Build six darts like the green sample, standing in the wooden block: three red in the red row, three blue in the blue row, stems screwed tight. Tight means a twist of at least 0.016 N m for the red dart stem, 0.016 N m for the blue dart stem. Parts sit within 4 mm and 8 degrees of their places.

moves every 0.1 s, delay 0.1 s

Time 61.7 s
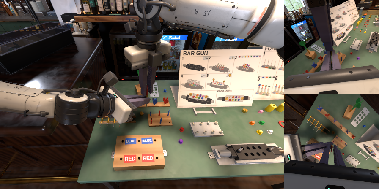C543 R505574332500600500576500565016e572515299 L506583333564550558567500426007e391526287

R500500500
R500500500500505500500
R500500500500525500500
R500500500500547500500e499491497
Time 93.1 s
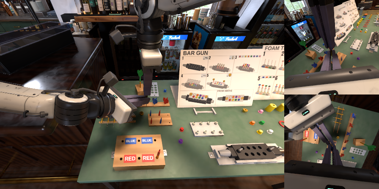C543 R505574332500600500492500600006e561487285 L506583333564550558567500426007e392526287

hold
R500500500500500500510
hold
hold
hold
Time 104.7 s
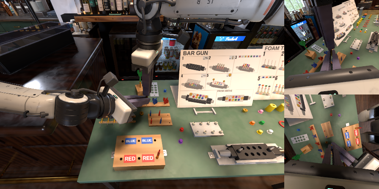C543 R505574332500600500442500419006e570502294 L506583332564550558567500426007e392526287

R500500500500555499500 L500500500500500500518
R500500500500534500500
R500500500501512500500
hold
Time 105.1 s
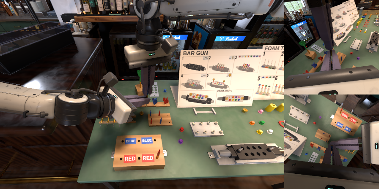C543 R505574332500600500405500469006e569499293 L506583332564550558567500425007e391526287

hold
hold
hold
L498500498
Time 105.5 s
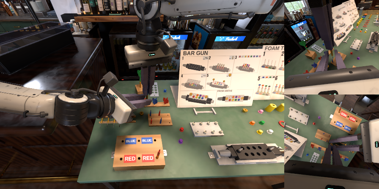C543 R506574332500600501405500469006e569499293 L506583332564550558567501426025e391526287

L496499496
L492498494
L490498491
L490498490
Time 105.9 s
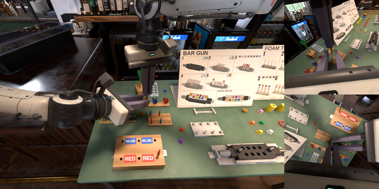C543 R505574332500600500405500469006e569499293 L503583330564550558567501426025e388526284

L491498491
hold
L499500499
hold
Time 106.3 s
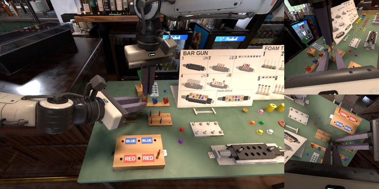C543 R506574332500600500405500469006e569499293 L500582327564550558567500426025e386526281

hold
R501501494500495500500 L496501502498497501492
R503502487499488500500 L492504504495494504500
R507502477500479500500e515495495 L486508507492491508500e512476505
R511503467500471500500e522495493 L479512510488486511500
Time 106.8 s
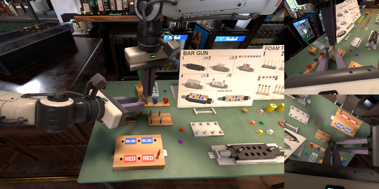C543 R506575328500600500410500457006e573498292 L498583329558556559571500430017e388521282

R513505459499464500500e526498493 L473514512484482513500
R512507456499461500500 L469516512481480514500
R511511462499467500500 L468516512479479513500
R508516471499475500500 L469515510477479511500
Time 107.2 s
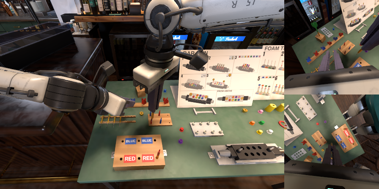C543 R512578310500600501445501417006e584498289 L485590334530579554588500452017e398508286

R505522483499485500500 L474516507476481509500
R502526492499493499500 L480516504474483508500
R500527498 L486516501472485507500
R500526500 L492516498471488506500
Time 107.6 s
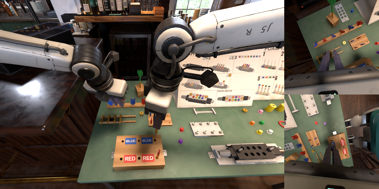C543 R514588304500600500463500407006e585503292 L475596337506597525598499479017e407508292

R500524500 L496516496470490505500
R501522500 L499515495470490504500
R500518500 L500514496471491502500
R500515500 L501514497473491501500
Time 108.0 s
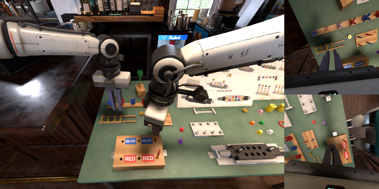C543 R514598304501600500462500407006e584508294 L473603335499598479600500494017e422521301

R499511500 L500517498479493501500
R500507500e499500500 L500519499485495500500
R500503500 L500518500492497500500e520522504
L500516500497498500500e511510501
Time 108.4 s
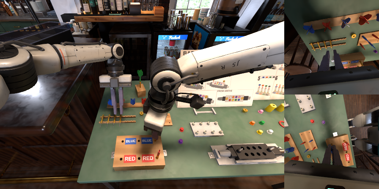C543 R514602304500600500462500407006e583508294 L474611334502587451600499504017e435535305

L499510500e503504501
hold
hold
hold
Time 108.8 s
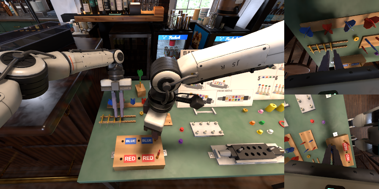C543 R513602304500600500462500407006e583508294 L474614334503586450600500505017e435536305

R501500500500500501514 L500500501
hold
R500500500500500500500
hold
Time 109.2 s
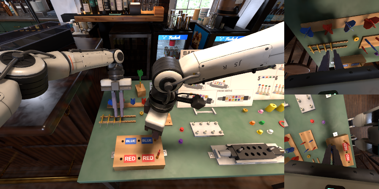C543 R514602304500600500462500407006e583508294 L474614334503587450600500505017e435536305

hold
hold
hold
hold
